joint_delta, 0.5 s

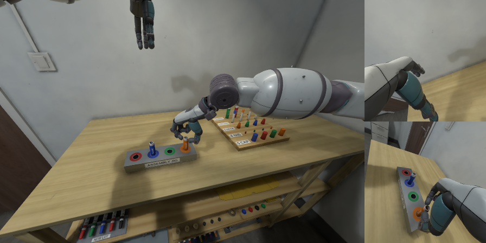R joints -38 108 80 130 82 -57 27, 619 -217 926, -1 0 -100, 81 58 -1, 13, tips 25 33 133, 27 77 136, 9 55 81. L joints 148 6 -71 69 70 -100 58, 819 -144 1276, 0 0 -100, -100 0 0, 119, tips 22 14 152, 30 -130 154, 6 -130 154. Torso joints 289. Base. Camera 258 -37 1261, 78 -35 -52, -41 -91 0

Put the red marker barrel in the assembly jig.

R528471534441600460387513t499493500i498513499m500499511 L500499500499500500500500
